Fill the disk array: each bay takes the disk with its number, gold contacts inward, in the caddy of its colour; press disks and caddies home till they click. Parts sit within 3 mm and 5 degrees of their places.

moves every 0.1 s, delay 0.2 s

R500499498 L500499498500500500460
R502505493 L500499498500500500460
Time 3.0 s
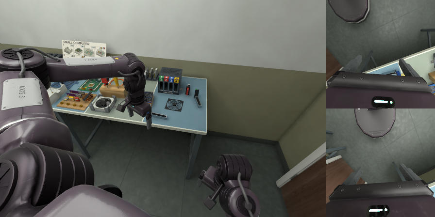C544 R544652296500600500424500565110e546628211 L472641375500600500424500565110e417548332 E540543

R505514485 L500499498500500500460
R508522476
R510528469 L500498498500500500460
R512532463 L500498498500500500460
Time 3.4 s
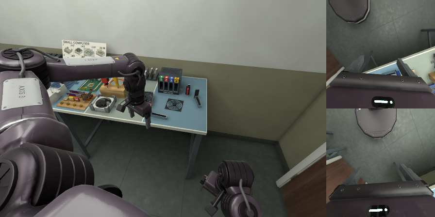C544 R545656292500600500424500565110e546629207 L472641375500600500424500565090e417548331 E540543

R513534460 L500499499501500500460
R512534459
R512534458
R513533457
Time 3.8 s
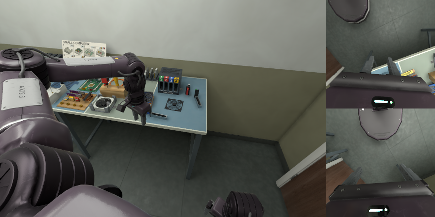C544 R550669279500600500424500565110e545629189 L472640375500600500424500565039e417548332 E540543

R513531456
R512529455
R512528453
R513526452
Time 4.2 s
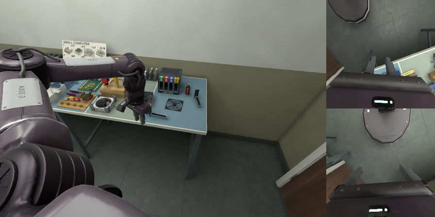C544 R555683261500600500424500565110e540625171 L472641375500600500424500565028e417548332 E540543

R512524452
R512521451
R512518449
R511515448
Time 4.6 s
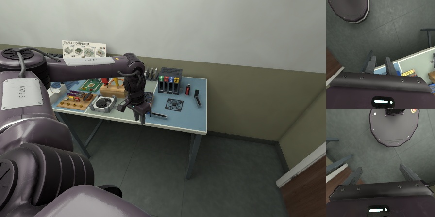C544 R561696238500600500424500565110e529617158 L472641375500600500424500565028e417548332 E540543

R511511447
R511506446
R510502445e472484503
R509497445e476486505
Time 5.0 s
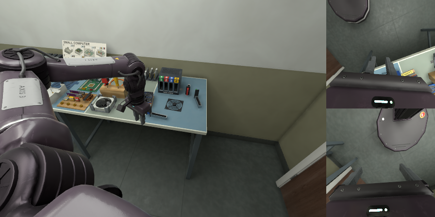C544 R565702218500600500424500565110e513609155 L472641376500600500424500565028e417548332 E540543

R508492445e480489507
R506486446e484491506
R504482448e489492503
R503481456
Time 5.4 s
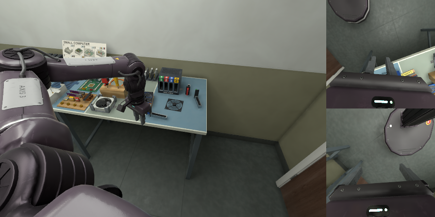C544 R569700191500600500424500565110e501602158 L472641376500600500424500565028e417548332 E540543

R502483466
R502488479
R501495492
hold
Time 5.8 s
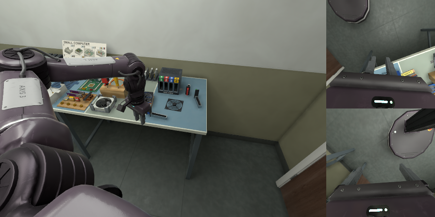C544 R570692174500600500424500565110e498599158 L472641376500600500424500565028e417548333 E540543

hold
hold
hold
R501501498 L500498498
R501501497 L500497497
